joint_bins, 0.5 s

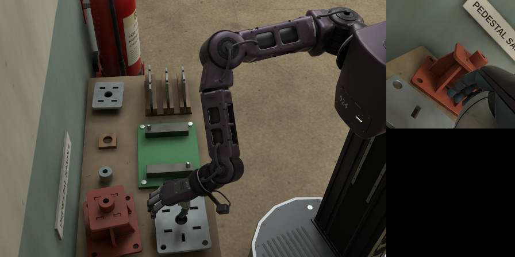R joints 97 9 -129 90 42 -70 122, 592 -20 63, 23 -8 -97, 93 -29 24, 56, tips 13 5 105, 18 74 106, 3 74 105, -10 75 102, -23 76 91. Torso joints 689. Base. Camera 797 554 1088, -28 -59 -76, -91 41 1

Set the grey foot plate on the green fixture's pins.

104 132 141 111 110 128 117 178 128 128 128 128 128 128 128 128 128 128 128 128 128 128 128 127 128 128 128
